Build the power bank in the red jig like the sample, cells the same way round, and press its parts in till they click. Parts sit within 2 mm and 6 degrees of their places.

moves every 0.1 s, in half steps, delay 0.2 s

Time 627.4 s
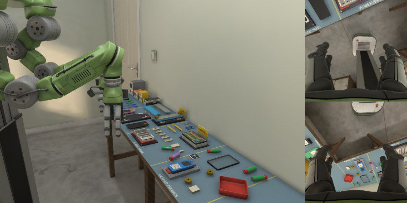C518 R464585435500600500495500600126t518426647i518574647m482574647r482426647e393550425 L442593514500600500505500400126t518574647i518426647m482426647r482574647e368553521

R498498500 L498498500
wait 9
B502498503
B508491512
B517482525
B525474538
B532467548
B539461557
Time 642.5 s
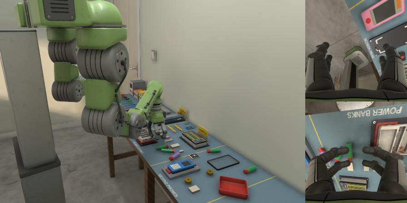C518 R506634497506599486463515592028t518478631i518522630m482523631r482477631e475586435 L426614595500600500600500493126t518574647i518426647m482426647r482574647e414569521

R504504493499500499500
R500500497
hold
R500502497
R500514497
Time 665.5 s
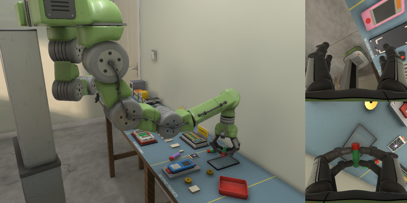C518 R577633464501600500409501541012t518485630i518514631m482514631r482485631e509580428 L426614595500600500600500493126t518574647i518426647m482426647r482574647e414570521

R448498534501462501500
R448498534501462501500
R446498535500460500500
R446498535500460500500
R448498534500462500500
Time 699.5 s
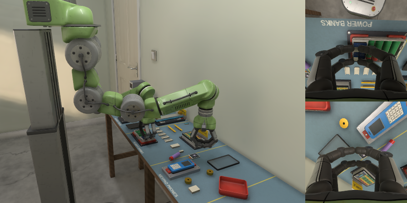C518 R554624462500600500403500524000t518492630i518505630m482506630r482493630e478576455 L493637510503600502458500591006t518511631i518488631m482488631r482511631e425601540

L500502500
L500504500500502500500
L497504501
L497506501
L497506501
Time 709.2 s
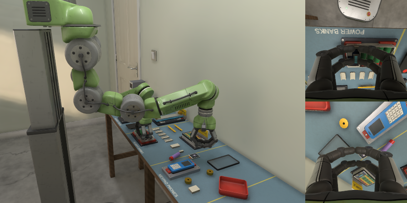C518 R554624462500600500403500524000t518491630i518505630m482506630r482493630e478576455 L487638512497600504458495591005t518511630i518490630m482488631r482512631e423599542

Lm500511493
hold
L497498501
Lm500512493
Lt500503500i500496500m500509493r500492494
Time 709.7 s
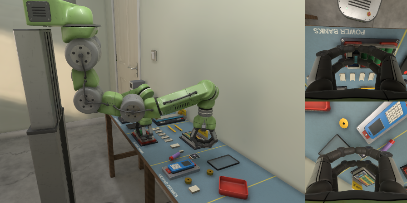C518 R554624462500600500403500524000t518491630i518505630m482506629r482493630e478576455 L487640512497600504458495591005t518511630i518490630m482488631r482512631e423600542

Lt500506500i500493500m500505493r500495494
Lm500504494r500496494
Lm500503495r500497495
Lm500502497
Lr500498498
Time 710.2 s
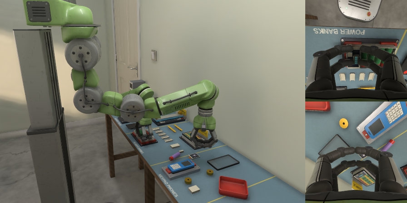C518 R554624462500600500403500524000t518491630i518505630m482506629r482493630e478576455 L487639512497600504458495591013t518515630i518485630m482488629r482513630e423600542

Lm500501499r500499499
Lm500500501
Rm500497499 Lr500500501
Lm500499502r500501501
Lm500497502r500503502
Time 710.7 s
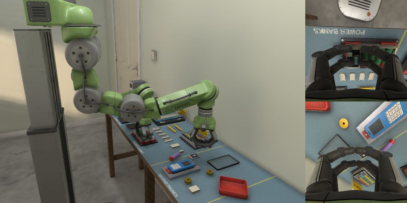C518 R554624462500600500403500524000t518491630i518505630m482506629r482493630e478576455 L487639512497600504458495591017t518517630i518483631m482487627r482513627e423600542

Lm500497502r500503502e500494500
L497492501498502499500m500497502r500503502
Rm500498499 L498486499498506499500
L500488500500514500500
L500494500500522500500t500497500i500503500m500503500r500498500
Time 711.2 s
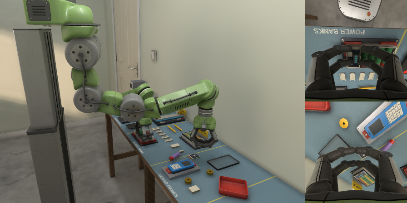C518 R554623462500600500403500524000t518491630i518505630m482506630r482493630e478576455 L487639512497600504458495591017t518517630i518483631m482484630r482516630e422599542

L503496499500530500500t500495500i500505500m500505500r500495500
L503498499498534499500t500495500i500505500m500505500
L503500499498536499500t500496500i500505500m500505500r500495500
L503500499498538499500t500497500i500505500m500505500r500495500
L503498499498538499500t500497500i500505500m500505500r500495500
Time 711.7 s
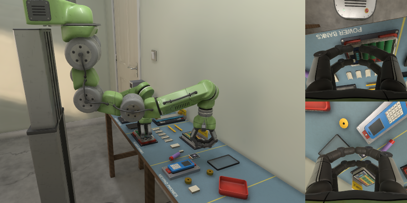C518 R554624462500600500403500524000t518491630i518505630m482506630r482493630e478576455 L488637512498600504476496597011t518513630i518486631m482487631r482514630e423598542

L503498499500536500500t500497500i500505500m500505500r500495500
L503500499500536500500t500496500i500505500m500504500r500495500
L503500499498536499500t500496500m500503500
Rt500502499 L503500499498536499500t500500499i500502498m500503498r500498498
L503498499499538497500t500498498i500505497m500505497r500496497
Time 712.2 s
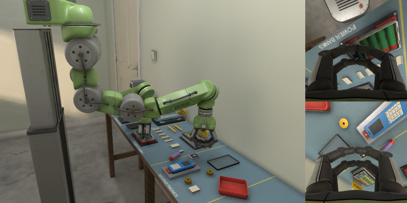C518 R554624462500600500403500524000t518491630i518505630m482506630r482493630e478576455 L489637511499600503513497599000t518507631i518494631m482493631r482507631e423597541

L503498499498538499500
L502500501498536499500m500505498
L502500501500536500500
L503500499500536500500
L503500497498538499500t500498499i500503498m500504498r500496498
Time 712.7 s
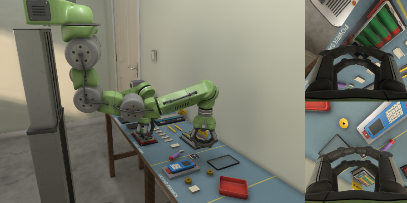C518 R554624462500600500403500524000t518492630i518505630m482506630r482493630e478576455 L491638511500600502546498589000t518507630i518495630m482494631r482506630e423596542

L503500499498538499500
L503498499500536500500
L503498499500536500500r500497498
L503500499497536501500t500499499m500503498
L503500499497536501500
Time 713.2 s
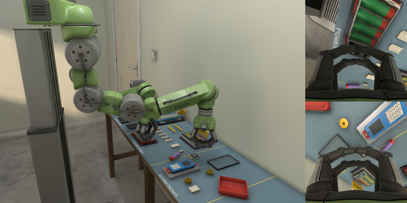C518 R554624462500600500403500524000t518492630i518505630m482506630r482493630e478576455 L492638510501600501573499568000t518507630i518495630m482494631r482506631e424595541

Rt500501499 L503498499500532500500
L500500500500526500500
L500506500500514500500
L498510499
L497512501r500497498
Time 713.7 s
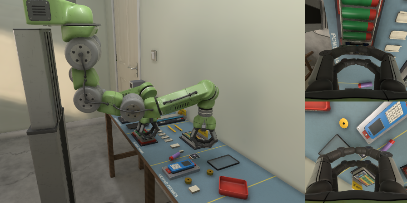C518 R554624462500600500403500524000t518491630i518505630m482506630r482493630e478576455 L493638510500600500590500543000t518508630i518495630m482494631r482507630e425594541

L497514501
L497514501t500498499i500504498m500504497r500496498
L497518501t500496498i500507497m500507495r500492496
Lt500495498i500508497m500509495r500491495
hold
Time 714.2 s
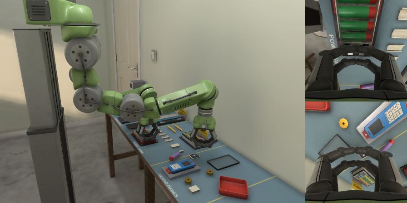C518 R554623462500600500403500524000t518491630i518504630m482506630r482493630e478576455 L493640510500600500591500542000t518507629i518495629m482494631r482507630e425595541

hold
L500490504
L509468515m500509495r500491495
L535458536t500498500i500503499m500504497r500495497
Rt500502499 L557466556t500505500i500494500m500495499r500504499
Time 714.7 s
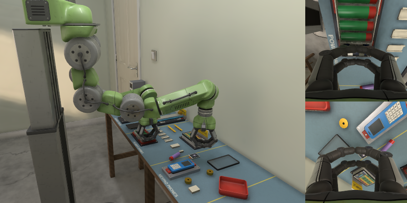C518 R554624462500600500403500524000t518491630i518504630m482506630r482493630e478576455 L493640510500600501591500542000t518507629i518496629m482495630r482506630e425595541

Rm500499499 L571482570t500509501i500488501m500489500r500510500
L578494575t500509502i500489501m500490501r500510501
L581498576t500505501m500493501
Rm500498499 L579498575t500502500
L579498577
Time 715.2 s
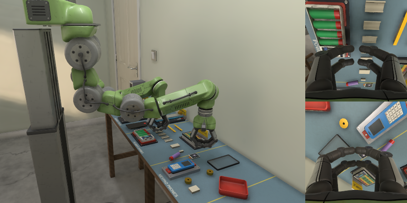C518 R554623462500600500403500524000t518492630i518504630m482506629r482493630e478576455 L509634524499600500591501542012t518515631i518486630m482486630r482514630e436590541

L579498575r500501500
L576498572
L570502567
L551512549
L531520530
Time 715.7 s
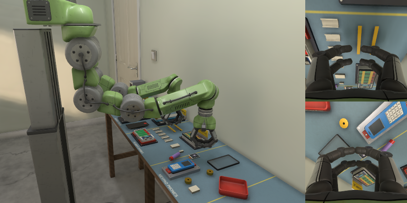C518 R554623462500600500403500524000t518492630i518504630m482506629r482493630e478576455 L530634544499600500591501542017t518517631i518483631m482483631r482517631e454584546

L512516513
hold
hold
hold
hold
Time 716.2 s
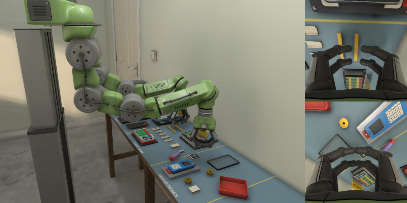C518 R554624462500600500403500524000t518492630i518504630m482506629r482493630e478576455 L538637552499600500591501542017t518517631i518483631m482483631r482517631e461582549

hold
L500512500
Rt500501499m500497499 L500524500
L500526500501502498500
L498520499
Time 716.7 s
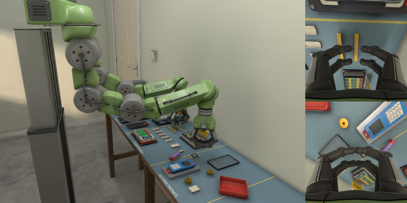C518 R554624462500600500403500524000t518492630i518504630m482506629r482493630e478576455 L538639552500600500591500542017t518517631i518483631m482483631r482517631e461583549

L498516499
Rm500498499 L497514501t500497500i500503500m500503500r500497500
L497508501t500494500i500505500m500505500r500495500
L497504501i500505500m500505500r500495500
Lt500496500i500505500m500505500r500495500
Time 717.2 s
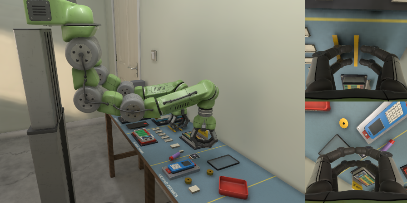C518 R554623462500600500403500524000t518491630i518504630m482506630r482493630e478576455 L539644552500600500591499541014t518515631i518485631m482485631r482516631e461584549

Lt500497500i500505500m500505500r500495500
Lt500497500i500505500m500505500r500495500
Lt500501499i500501499m500501499r500499499
Lt500498498i500505497m500505497r500495497
Lt500495496i500508494m500508494r500491494
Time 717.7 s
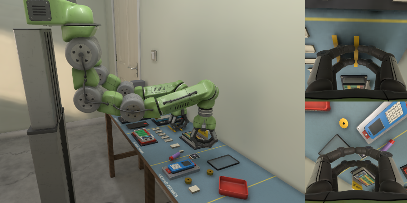C518 R554623462500600500403500524000t518491630i518504630m482506630r482493630e478576455 L539644552501600500591499541004t518510632i518490632m482490632r482510632e461584549

Lt500494496i500510494m500511494r500489493
hold
hold
L496476498m500510494
Rt500502499 L489454495
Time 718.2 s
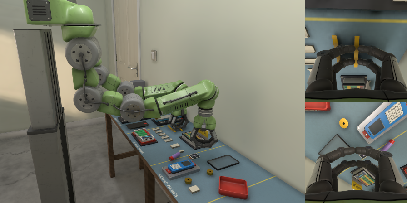C518 R554624462500600500403500524000t518491630i518504630m482506630r482493630e478576455 L539645552501600500591499541004t518511631i518490631m482490631r482511631e461584549

L465446486
L436452472
L414470461
L406488455499500502500
L402500454
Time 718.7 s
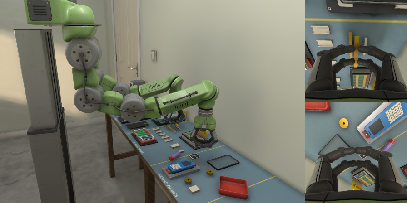C518 R554624462500600500403500524000t518492630i518504630m482506630r482493630e478576455 L532635548501600500591499541004t518511631i518490631m482490631r482511631e454585547

L400502453
L401502456
L401502456
L407506458
L416512462
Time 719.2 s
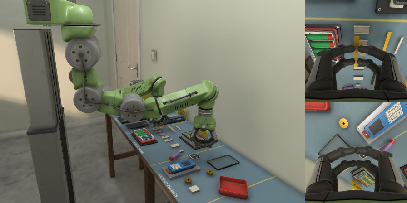C518 R554624462500600500403500524000t518492630i518504630m482506630r482493630e478576455 L504633535501600500591499541004t518511631i518490631m482490631r482511631e432591545

L443522475
L471528486
L489520495
L496508498499500502500
hold
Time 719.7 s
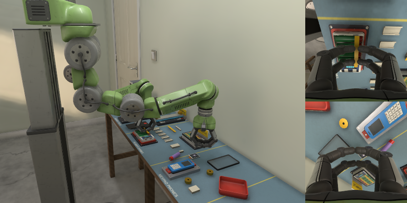C518 R554623462500600500403500524000t518492630i518504630m482506630r482493630e478576455 L489637528501600500591499541004t518511631i518490631m482490631r482511631e417594546

hold
L494502500500498500500
L494504500
L496504500
L498504499
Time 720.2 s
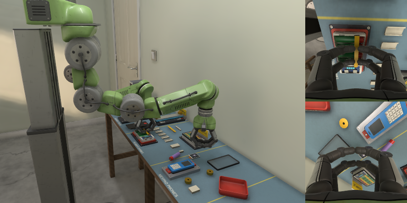C518 R554623462500600500403500524000t518492630i518504630m482506630r482493630e478576455 L489639528500600500591500542004t518511631i518490631m482490631r482511631e416595546

hold
hold
hold
L497500501
Rm500499499 L497502501t500496498i500508496m500508496r500491495
Lt500499499i500503498m500503498r500497498
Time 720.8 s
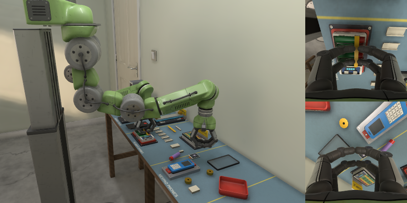C518 R554624462500600500403500524000t518492630i518504630m482506630r482493630e478576455 L489640528500600500591500542004t518511631i518490631m482490631r482511631e416595546

L498498499t500501500i500499500m500499500r500501500
Rm500498499 Lt500502500
L497496501t500502500i500497500m500497500r500502500
L499494502t500504500i500495500m500495500r500504500
L499490502t500496500i500503500m500503500r500497500
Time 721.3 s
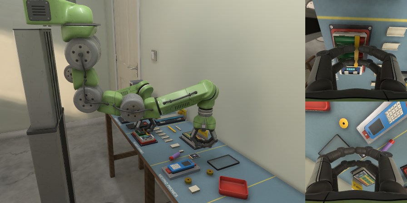C518 R554624462500600500403500524000t518492630i518504630m482506629r482493630e478576455 L489640528500600500591500542005t518512630i518490631m482490631r482511631e416595546

Lt500494500i500505500m500505500r500495500
L497496501
Lt500496500i500505500m500505500r500494500
Rt500501499 L498500499t500496500i500504500m500504500
L498506499t500501500i500501499m500501499r500499499
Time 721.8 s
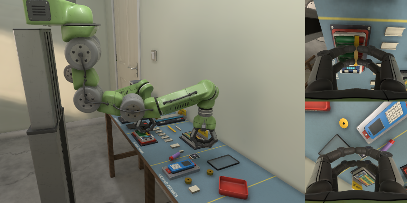C518 R554623462500600500403500524000t518492630i518504630m482506629r482493630e478576455 L489638528500600500591500542000t518508631i518492631m482492631r482509631e416595546

L498512499t500498498i500505497m500505497r500496497
L497514501r500495497
L497514501t500495497i500508496m500508496r500492496
L497514501t500493496i500511494m500511494r500489494
Li500511494m500511494r500489494
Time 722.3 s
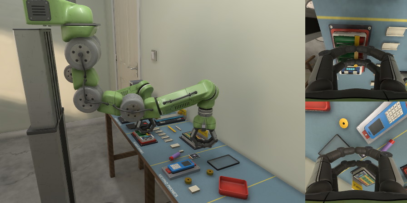C518 R554623462500600500403500524000t518491630i518504630m482506629r482493630e478576455 L489640528500600500591500542000t518507630i518494630m482494630r482507630e416595546

hold
hold
Rr500503499 L503492503
L511472509
Rm500497500 L537462520t500498498i500505496m500505496r500494496
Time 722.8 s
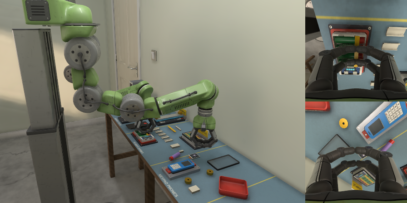C518 R554623462500600500403500524000t518491630i518504630m482506629r482493630e478576455 L489640528500600500591500542000t518506629i518494630m482494630r482506630e416595546

Rm500497499 L561468531t500505500i500496499m500496499r500504499
L579482539t500510501i500489501m500489501r500510501
L584494543t500510502i500489501r500511501
L588498544t500506501
L588498544r500503500
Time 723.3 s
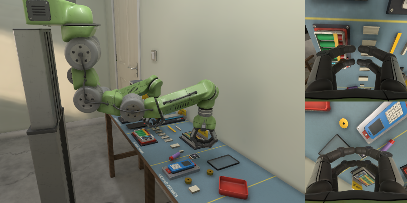C518 R554623462500600500403500524000t518491630i518504630m482506630r482493631e478576455 L503634535499600500591501542008t518513630i518488630m482488630r482512630e428592545

L583500540r500501500
Rm500498499 L574504536
L551512527
L530518516
Rt500502500 L512514507
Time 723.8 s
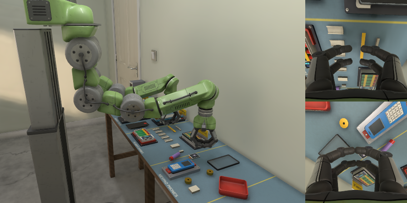C518 R554624462500600500403500524000t518491630i518504630m482506630r482493631e478576455 L524634545499600500591501542018t518517631i518483630m482484631r482517631e448587546

L502504501
Rr500502499
Rt500502499r500502498
L498502499
L498514499501502498500
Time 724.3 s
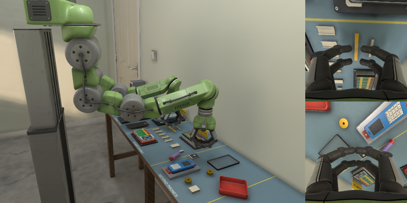C518 R554623462500600500403500524000t518492631i518504630m482506630r482493631e478576455 L528637547500600500591500542018t518517631i518483630m482484631r482517631e452587547

L498524499
L498524499
Rt500501499 L497520501
L497518501498500499500
L497514501t500496500i500503500m500503500r500497500
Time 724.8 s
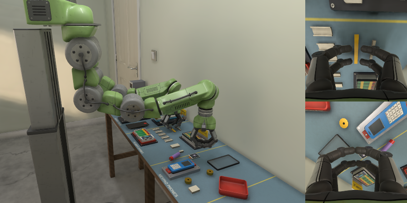C518 R554624462500600500403500524000t518492630i518504630m482506630r482493630e478576455 L528642547500600500591499541018t518517631i518483630m482484631r482517631e451588547

L498508499t500494500i500505500m500506500r500495500
L497504501r500495500
Lt500496500i500505500m500506499r500495500
Lt500497500i500505500m500506499r500495500
Lt500497500i500505500m500505500r500495500
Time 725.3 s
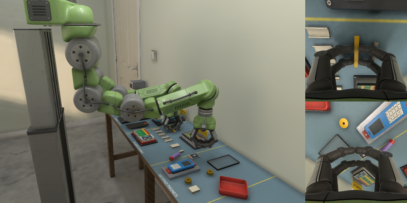C518 R554624462500600500403500524000t518491630i518504630m482506630r482493630e478576455 L528645547501600500591500541008t518511631i518488630m482489631r482512631e451590547

Lt500500499i500501499m500502499r500498499
Lt500498497i500505496m500506496r500494496
Lt500495496i500509494m500510493r500490493
Lt500494496i500510494m500511493r500489493
hold
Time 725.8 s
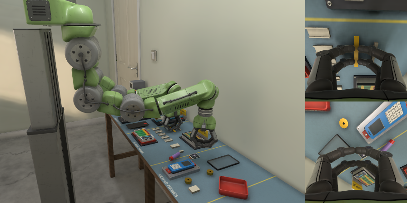C518 R554624462500600500403500524000t518491630i518504630m482506630r482493630e478576455 L528645547501600500591500541004t518510630i518490630m482491631r482511631e451590547

hold
L496478498
L491456496
L469446485
L441450474
L422468464
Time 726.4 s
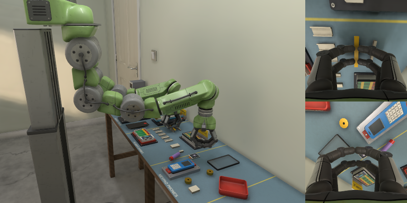C518 R554624462500600500403500524000t518491630i518504630m482506630r482493630e478576455 L527640547501600500591499541004t518510630i518490630m482491631r482511631e450589547

L409488459
L403500456
L405502457
L408502456
L408502456
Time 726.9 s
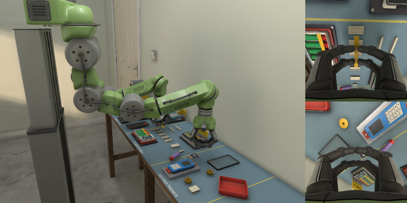C518 R554623462500600500403500524000t518491630i518504630m482506630r482493630e478576455 L508633537502600500591499541004t518510630i518490630m482491631r482511631e433591545

L411506459
L421514466
L447524476
L473528487499498502500
L489520495
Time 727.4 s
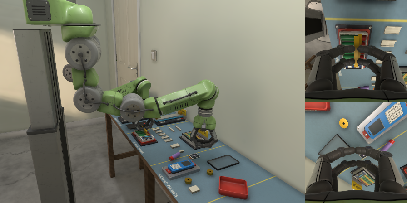C518 R554624462500600500403500524000t518491630i518504630m482506630r482493630e478576455 L487634527502600500591499541004t518510630i518490630m482491631r482511631e413594547

L496506498499500502500
hold
hold
L496502500500502500500
L496504498500504500500
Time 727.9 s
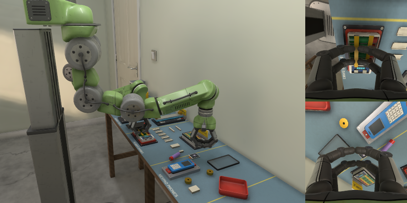C518 R554624462500600500403500524000t518491630i518504630m482506630r482493630e478576455 L482639525500600500591500542004t518510630i518490630m482491631r482511631e410595547

L498504499
L498504499t500495497
hold
hold
hold
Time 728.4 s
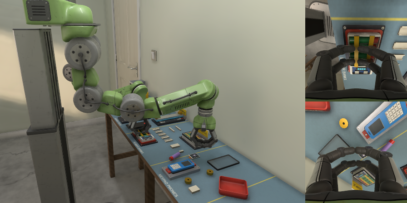C518 R554623462500600500403500524000t518491630i518504630m482506630r482493630e478576455 L481640525500600500592500540004t518510630i518490630m482491631r482511631e410596548

L497500501
L497502501t500496498i500507496m500509495r500491495
Lt500499499i500503498m500503498r500497498
L498498499t500501500i500499500m500499500r500501500
Lt500502500
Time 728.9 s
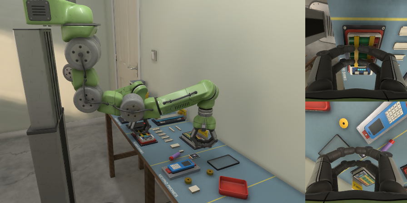C518 R554623462500600500403500524000t518491630i518504630m482506630r482493630e478576455 L481640525500600500592500540004t518510630i518490631m482491631r482511631e410596548

L500496500t500502500i500497500m500498500r500502500
L499494502t500504500i500495500m500494500r500504500
Rt500502499 L499492502t500497500i500503500m500503500r500497500
L497492501t500494500m500505500r500495500
hold
